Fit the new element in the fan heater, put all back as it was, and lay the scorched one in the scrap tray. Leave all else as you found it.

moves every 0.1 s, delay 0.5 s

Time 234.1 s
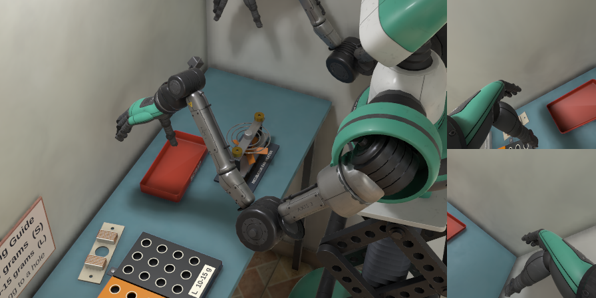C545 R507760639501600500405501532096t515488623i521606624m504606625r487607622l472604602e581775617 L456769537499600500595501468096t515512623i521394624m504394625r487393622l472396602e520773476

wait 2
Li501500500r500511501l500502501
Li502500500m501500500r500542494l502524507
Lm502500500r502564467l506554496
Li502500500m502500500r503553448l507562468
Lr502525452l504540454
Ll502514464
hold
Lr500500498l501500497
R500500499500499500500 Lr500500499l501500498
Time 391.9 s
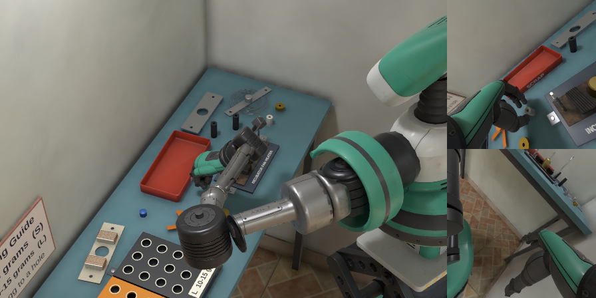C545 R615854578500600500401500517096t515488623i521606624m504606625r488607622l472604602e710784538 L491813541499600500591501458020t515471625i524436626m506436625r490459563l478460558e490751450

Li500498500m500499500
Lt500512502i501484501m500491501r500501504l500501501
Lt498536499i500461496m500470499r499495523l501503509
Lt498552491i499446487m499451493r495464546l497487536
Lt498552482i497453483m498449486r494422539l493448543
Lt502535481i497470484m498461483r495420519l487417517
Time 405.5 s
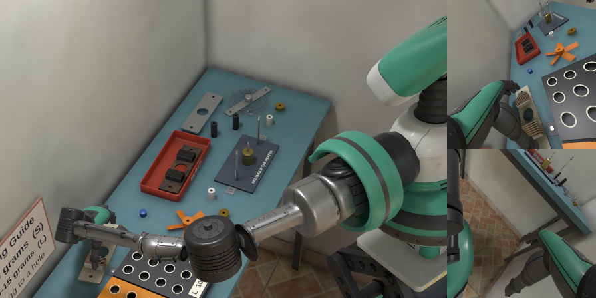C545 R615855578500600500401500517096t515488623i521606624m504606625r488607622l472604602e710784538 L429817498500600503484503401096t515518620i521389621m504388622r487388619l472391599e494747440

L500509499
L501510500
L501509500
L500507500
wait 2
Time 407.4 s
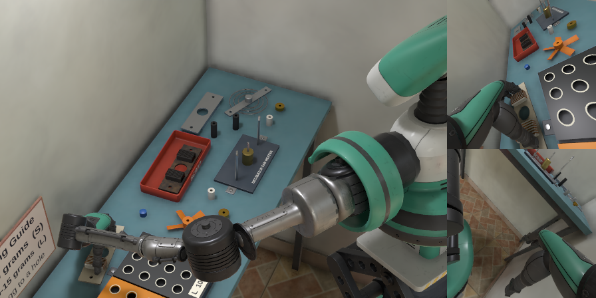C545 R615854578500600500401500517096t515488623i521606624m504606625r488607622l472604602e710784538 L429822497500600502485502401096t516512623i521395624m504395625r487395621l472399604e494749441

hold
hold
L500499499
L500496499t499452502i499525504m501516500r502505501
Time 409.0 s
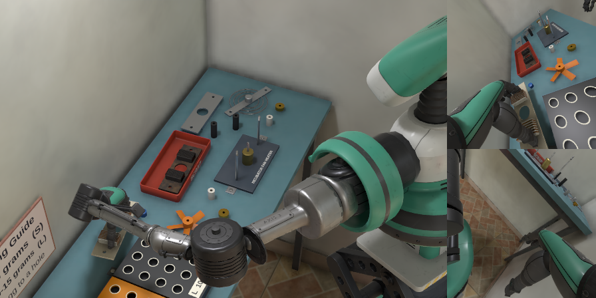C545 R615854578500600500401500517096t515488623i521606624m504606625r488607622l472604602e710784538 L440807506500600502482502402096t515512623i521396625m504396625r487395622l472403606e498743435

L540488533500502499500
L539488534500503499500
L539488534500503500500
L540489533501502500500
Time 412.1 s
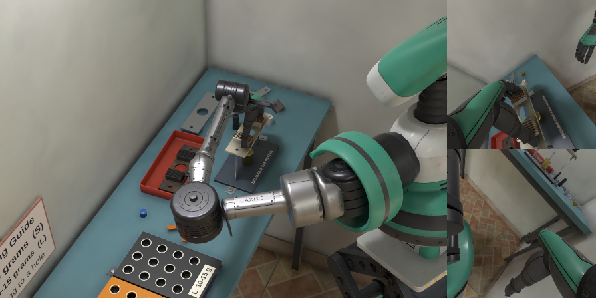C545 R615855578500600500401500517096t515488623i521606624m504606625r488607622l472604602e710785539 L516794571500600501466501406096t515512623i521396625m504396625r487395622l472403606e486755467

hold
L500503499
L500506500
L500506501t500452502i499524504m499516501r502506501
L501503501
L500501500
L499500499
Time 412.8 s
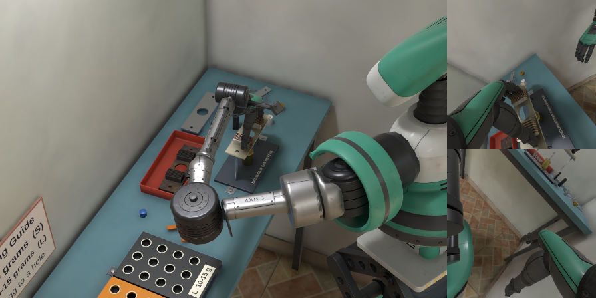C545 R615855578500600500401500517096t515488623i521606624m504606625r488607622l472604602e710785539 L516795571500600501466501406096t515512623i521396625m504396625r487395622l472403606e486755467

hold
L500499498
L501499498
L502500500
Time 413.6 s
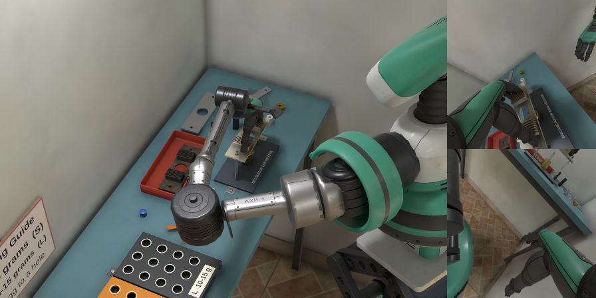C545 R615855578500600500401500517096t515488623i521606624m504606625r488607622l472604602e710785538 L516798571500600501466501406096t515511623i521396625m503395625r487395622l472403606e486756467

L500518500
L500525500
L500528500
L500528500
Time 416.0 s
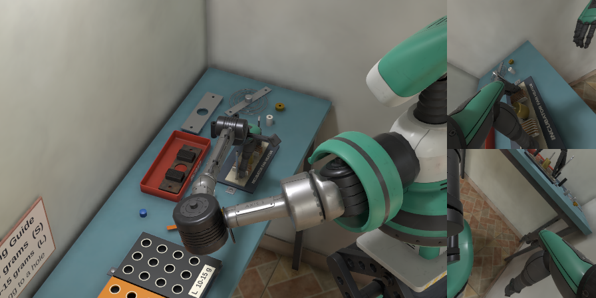C545 R615855578500600500401500517096t515488623i521606624m504606625r488607622l472604602e710785539 L516820571500600501466501406096t515518620i521392623m504388622r487388618l472390599e488763467

L501461500
L500462500
L500466500
L500475500m500501500
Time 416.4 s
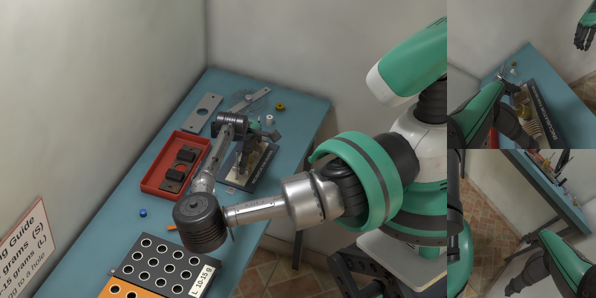C545 R615855578500600500401500517096t515488623i521606624m504606625r488607622l472604602e710784538 L516815571500600501466501406096t515518620i521392623m504387622r487388618l472390598e487761467

L500484500m499501501
hold
L499498500
Lm499500500
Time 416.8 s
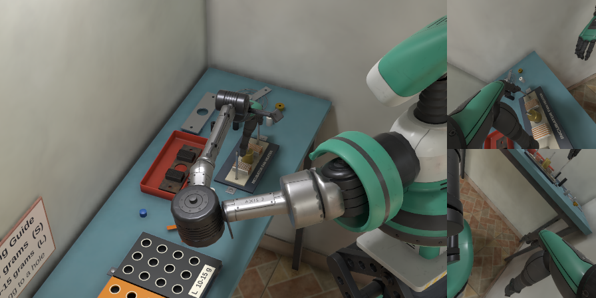C545 R615855578500600500401500517096t515488623i521606624m504606625r488607622l472604602e710784539 L516799571500600501466501406096t515518620i520392623m505388622r487388618l472390598e487756467

hold
hold
Lt500499500i501497498r500501501
Lt500498501i502499499m501502500r500522503l501508505
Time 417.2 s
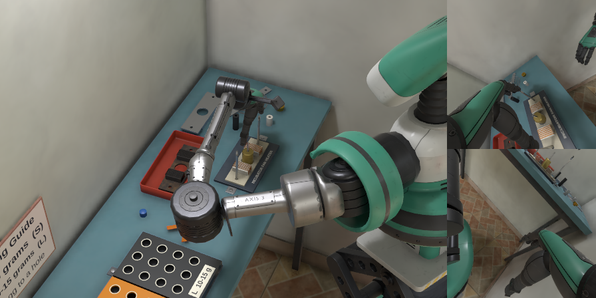C545 R615855578500600500401500517096t515488623i521606624m504606625r488607622l472604602e710784538 L516791571500600501466501406096t515518620i520392623m505388623r487388618l472390598e486754468

Lt500496502i503501500m502504501r501555490l503539508
Lt500495502i503501500m502505502r502568460l507566488
Lt500496502m502504503r502547449l506561461
Li501497499m501502502r502520461l506533456
Lr501503485l502506471
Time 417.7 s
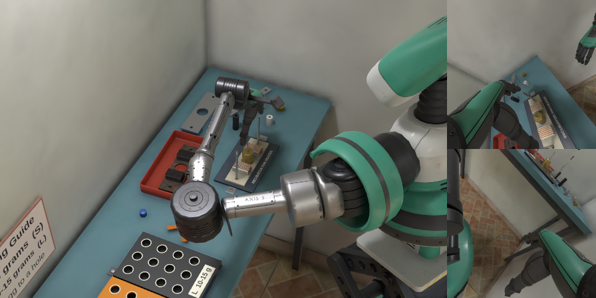C545 R615855578500600500401500517096t515488623i521606624m504606625r488607622l472604602e710784539 L516791571500600501466501406096t515517620i521393624m504388623r487388619l472390598e486754468

Lr501501496
L500499499t500497501i500502500m500503500r500500495l500499496
L498496497500496500500t500492502i500508501m500508500
L495492495500491500500t500489501i500511500m500512500
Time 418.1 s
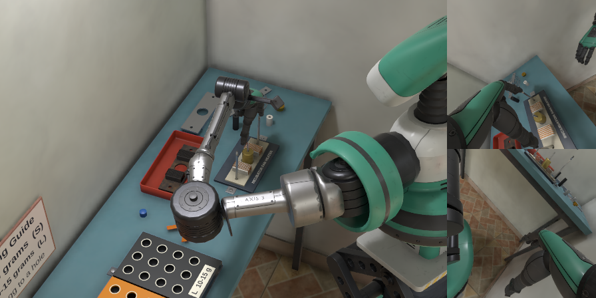C545 R615855578500600500401500517096t515488623i521606624m504606625r488607622l472604602e710784539 L516791571500600501466501406096t515513623i524398626m506393625r489459578l479460579e486754468

L492489490500487500500t500489501m500512500
L490489487500484500500t500489500m500512500
L488493484500482500500t500489500i500505499m500512500
L486497483500481500500t500489500i500510500m500512500
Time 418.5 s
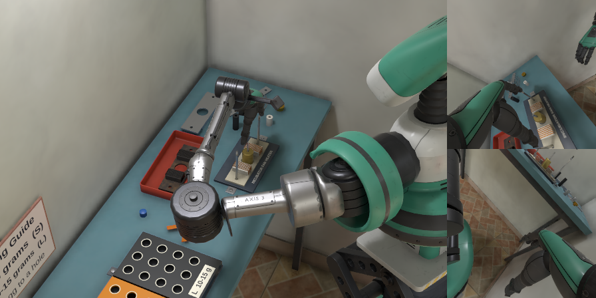C545 R615855578500600500401500517096t515488623i521606624m504606625r488607622l472604602e710784539 L516791571500600501466501406096t515512623i524397625m506394625r490460569l479461561e486754467

L486502483500482500500t500490500i500512500m500512500
L487506484499482500500t500490500i500511500m500512500
L487509485499482500500t500491500i500512500m500512500
L487510485500482501500t500491500i500512500m500512500
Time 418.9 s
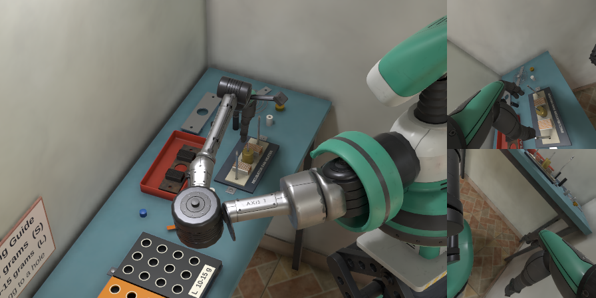C545 R615854578500600500401500517096t515488623i521606624m504606625r488607622l472604602e710784539 L512787566500600501487501401073t515497625i524408625m506410625r490460566l479461560e487752462

L488511485500482501500t500490500i500512500m500506500
L488512486499482500500t500490500i500506500m500505500
L488513487499481500500t500496500i500504500
L489514487500481500500t500498500m500501500
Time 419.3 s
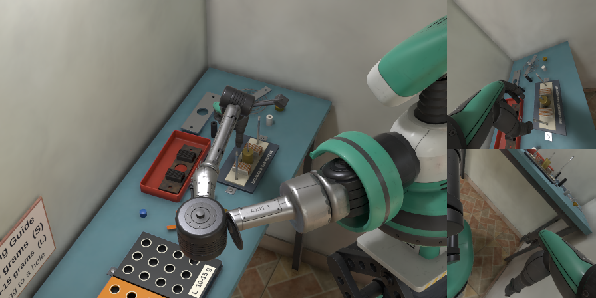C545 R615854578500600500401500517096t515488623i521606624m504606625r488607622l472604602e710784539 L506788559500600501515501401046t515485625i524422626m506425626r490460566l479461560e489749453

L489514487500482500500t500493498i500505499m500505499r500499499l500500499
L490515487500482500500t500497500i500501500m500501500r500499500
L490515488500482500500t500498500
L490516489499482500500m500498500l501500500
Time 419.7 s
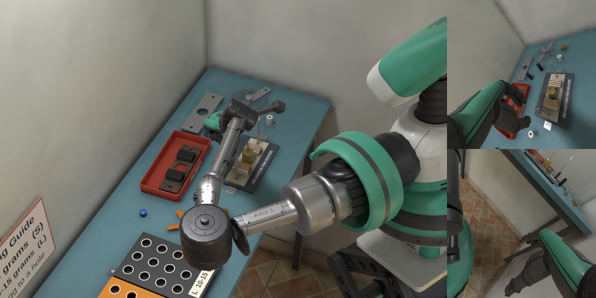C545 R615854578500600500401500517096t515488623i521606624m504606625r488607622l472604602e710784539 L501793552499600501542501409024t515474625i524434626m506434626r490460566l479461560e491748447

L490517489499482500500
L491518490500482500500
L493518492500482501500
L496519494499483501500
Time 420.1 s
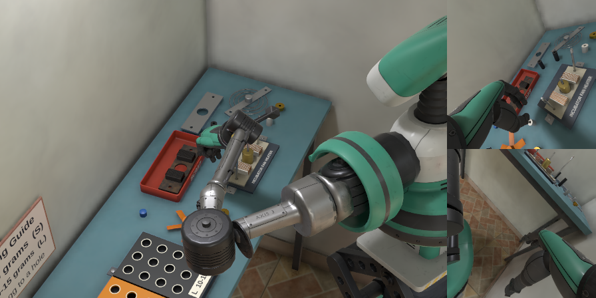C545 R615854578500600500401500517096t515488623i521606624m504606625r488607622l472604602e710784539 L496799548499600501562501422017t515469624i524437625m506438625r490460566l478461559e492748444

L498516497499488500500
L499512499500494500500e498502506
L500506500
L500501500
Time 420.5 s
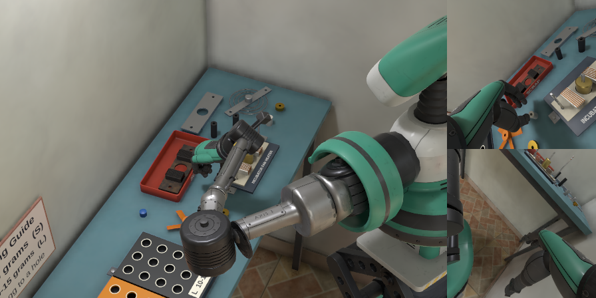C545 R615854578500600500401500517096t515488623i521606624m504606625r488607622l472604602e710784539 L492807542499600501583501445019t515470625i524436626m506436625r490459566l479461559e492750445

R500500500
hold
hold
hold
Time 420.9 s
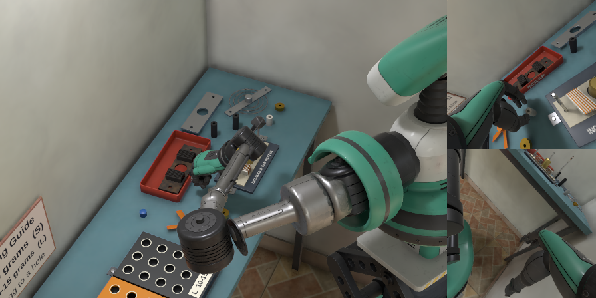C545 R615854578500600500401500517096t515488623i521606624m504606625r488607622l472604602e710784538 L491814541499600500591501458019t515470625i524436626m506436625r490459566l479461559e491753449

L500503500
L500507500
L500509500
L500509500t500496500i500503500m500502500
L500509500t500494500i500506500m500505500
L500507500
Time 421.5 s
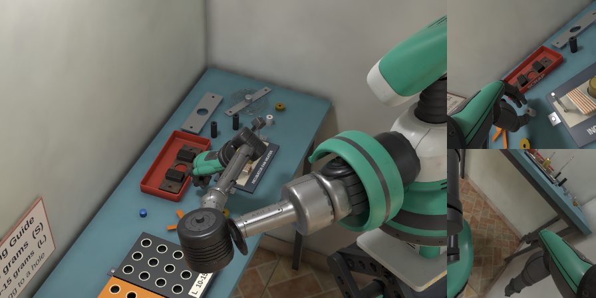C545 R615855578500600500401500517096t515488623i521606624m504606625r488607622l472604602e710784539 L491814541499600500591501458019t515470625i524436626m506436625r490459566l479461559e491752449

L500504500i500506500m500505500
Lt500500499i500501499m500505500
Lt500496499i499503499m500501500
Lt501490497i499505498m500502498r500500499l500500499
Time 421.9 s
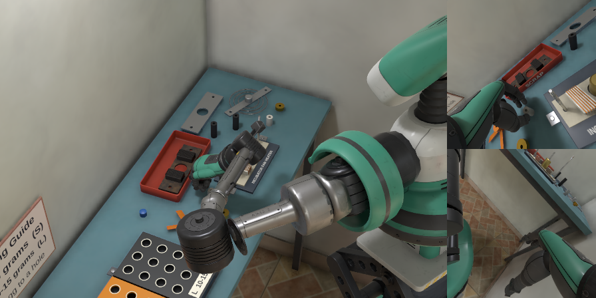C545 R615854578500600500401500517096t515488623i521606624m504606625r488607622l472604602e710784539 L491817541499600500591501458018t515470625i524436626m506436625r490459566l479461559e491754449

Lt501486496i499506498m500502498r500500497l500500497
Lt501488496m500503498
Lt501489497r500500497
Lm499504498r500500497l501499498
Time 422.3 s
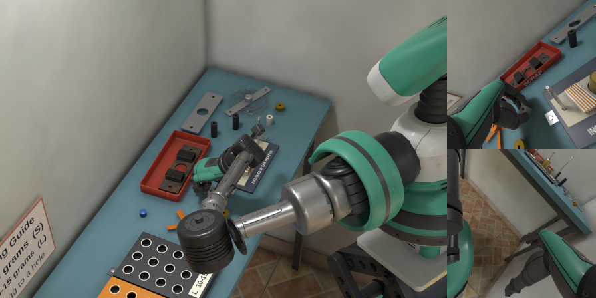C545 R615854578500600500401500517096t515488623i521606624m504606625r488607622l472604602e710784539 L491819541499600500591501458011t515467625i524441626m506441625r490459566l479461559e491754450

L500498500t501490497i498507498l501499498
L501492501
L503483502r500500497l500500498
L506469505
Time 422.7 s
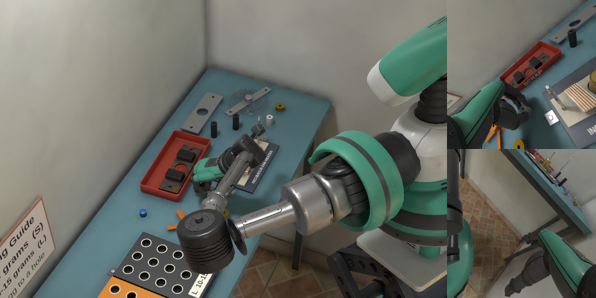C545 R615854578500600500401500517096t515488623i521606624m504606625r488607622l472604602e710784539 L491820541499600500591501458009t515465624i524441626m507441625r490459564l479461557e491754450

L509457507
L512452510r500499497l500499498
L516452514t502488496i499508497m500505498
L521455518t502487496m500506498e491499534
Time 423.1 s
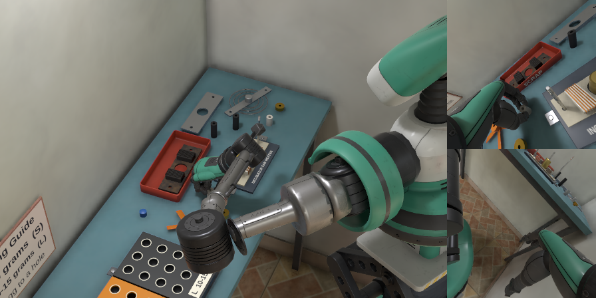C545 R615854578500600500401500517096t515488623i521606624m504606625r488607622l472604602e710784539 L491818541499600500591501458009t515465624i524441626m506441625r490460561l479460555e491754450

L524462521t502486496i498509497r500499499l500499499e491499541
L523477520
L519493516t502488496i498507498m500505498r499499499
L511505509t501490497i499507498m500504498r499499499
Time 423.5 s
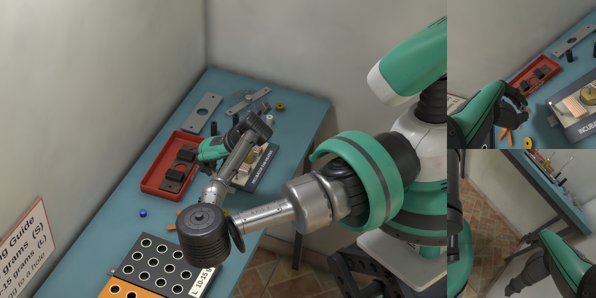C545 R615854578500600500401500517096t515488623i521606624m504606625r488607622l472604602e710784539 L495802544499600501591501458008t515465624i524441626m506441625r490459558l479460553e489752452

L503510503
L500508500i499507498
Lr500499500
hold
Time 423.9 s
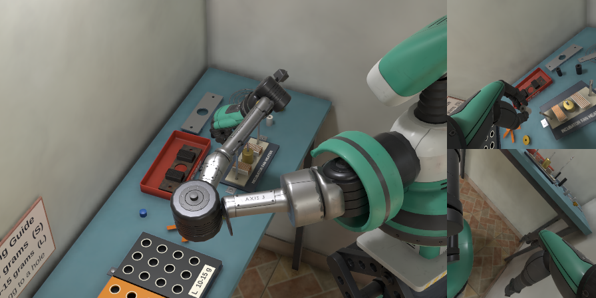C545 R615854578500600500401500517096t515488623i521606624m504606625r488607622l472604602e710784539 L504786552499600500591501458008t515465624i524441626m506441625r490458556l478458551e486752468

hold
hold
hold
hold
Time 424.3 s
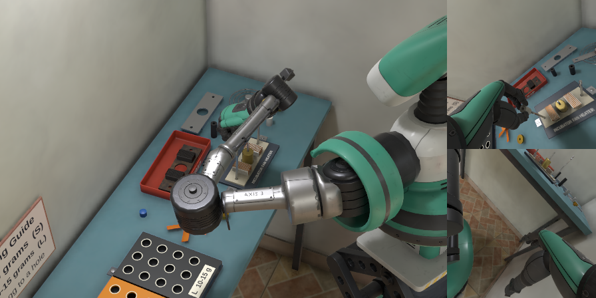C545 R615854578500600500401500517096t515488623i521606624m504606625r488607622l472604602e710784539 L507789555499600500591501458008t515465624i524441626m506441625r490457556l478458551e486754472

L501503500501500499500
L502506500502500499500
L501507500
L501507500
hold
L500501500
hold
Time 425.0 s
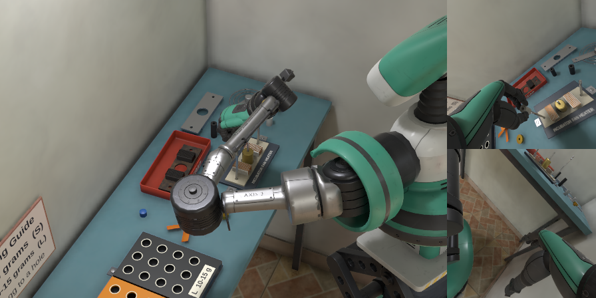C545 R615854578500600500401500517096t515488623i521606624m504606625r488607622l472604602e710784539 L507789555500600501591501458008t515465624i524441626m506441625r490457556l478458551e486754472

hold
hold
L500505500
L500513500
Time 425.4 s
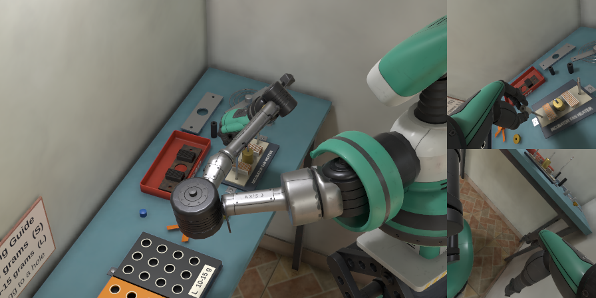C545 R615854578500600500401500517096t515488623i521606624m504606625r488607622l472604602e710784539 L507792555500600502591501458008t515465624i524441626m506441625r490457556l478458551e486755471

L500521500
L500528500
L500531500
L500531500e501507498
L501528500
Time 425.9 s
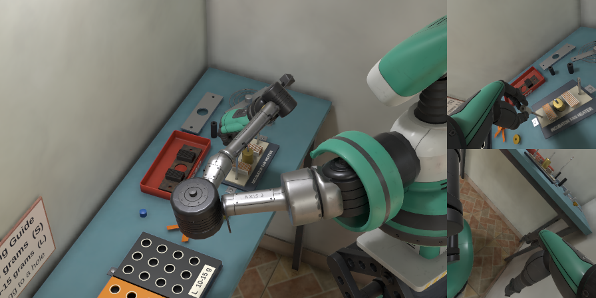C545 R615854578500600500401500517096t515488623i521606624m504606625r488607622l472604602e710784539 L507793555500600502591501458008t515465624i524441626m506441625r490457556l478458551e486756471

L500524500t501493498i498505498m500503499
L500517500t500498499i499502499m500501499
L500510500t500501500i500499500m500499500
L500505499t500501500i501499500m500498500
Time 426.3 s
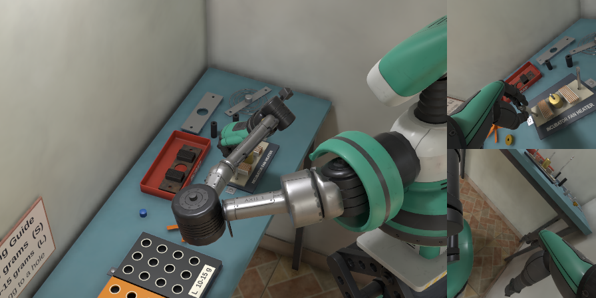C545 R615854578500600500401500517096t515488623i521606624m504606625r488607622l472604602e710784539 L507804555500600502591501458008t515465624i524441626m506441625r490457556l478458551e487760469

Lt500501500i500498500m500498500
Lt500502500i500497500m500497500
Lt500504500i500494500m500495500r500501501l500501501
Li500496500r500500503l500500503
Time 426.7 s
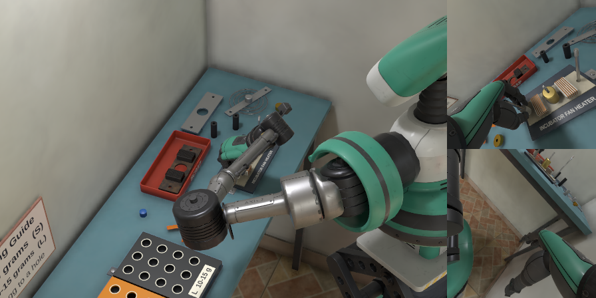C545 R615854578500600500401500517096t515488623i521606624m504606625r488607622l472604602e710785539 L507815555500600502591501458009t514466624i524441626m506441625r490457556l478458551e487762469

Lm500498501r500502506l500501504
L500499500t501501500i499500500r500501503l501503504
L500495500r500502506l501502505
L500489500m501501500r500501505
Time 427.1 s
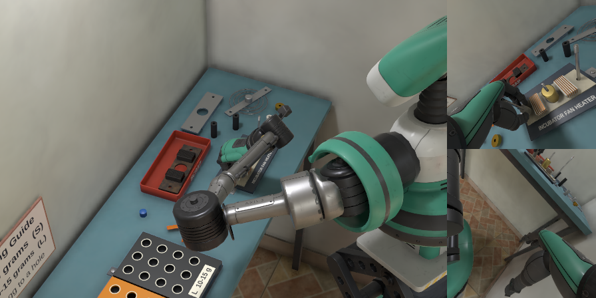C545 R615854578500600500401500517096t515488623i521606624m504606625r488607622l472604602e710784539 L507816555500600502591501458013t514467625i524439626m506439625r490457556l478458551e488763469

L500481500
L500474500l500500502
L501469500
L500467500
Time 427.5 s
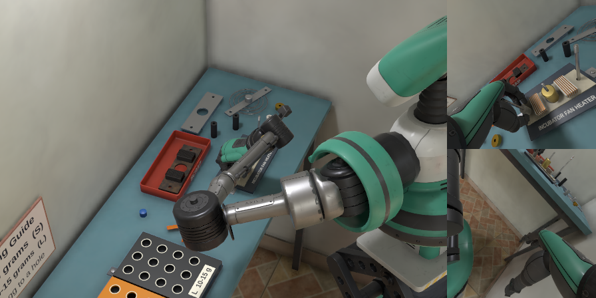C545 R615854578500600500401500517096t515488623i521606624m504606625r488607622l472604602e710785539 L507816555500600502591501458020t514471625i524435626m506435626r490459561l478460555e488763469

L500467500e498487504
L501468502
L504472510
L509478521
